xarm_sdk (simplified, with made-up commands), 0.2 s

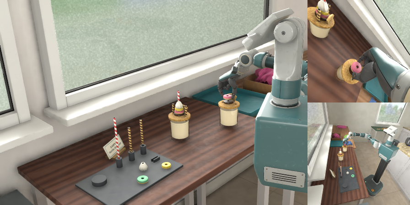R 366 -641 167, -2 -7 -100, 97 -26 0, 23, tips 15 19 124, 15 72 125, 6 44 72, -9 41 64, -21 39 58. Base. Camera -37 1010 816, 40 -84 -37, -91 -41 -6
arm.set_servo_cartesian([365.7, -641.5, 166.9, -179.9, 4.3, 75.1])
arm.set_gripper_position(207)
arm.move_thumb(15.2, 19.2, 124.0)
arm.move_index(15.0, 71.7, 125.0)
arm.move_middle(6.4, 43.6, 72.2)
arm.move_ring(-9.5, 40.8, 64.0)
arm.move_little(-21.2, 39.3, 57.8)
base.move(0.0, 0.0, 0.0)

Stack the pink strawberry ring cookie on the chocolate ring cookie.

arm.set_servo_cartesian([364.0, -653.3, 164.5, -180.0, 4.6, 75.1])
arm.set_gripper_position(182)
arm.move_thumb(15.2, 21.2, 123.8)
arm.move_index(15.1, 69.7, 124.7)
arm.move_middle(6.3, 43.6, 72.1)
arm.move_ring(-9.5, 40.9, 64.0)
arm.move_little(-20.6, 39.3, 58.2)
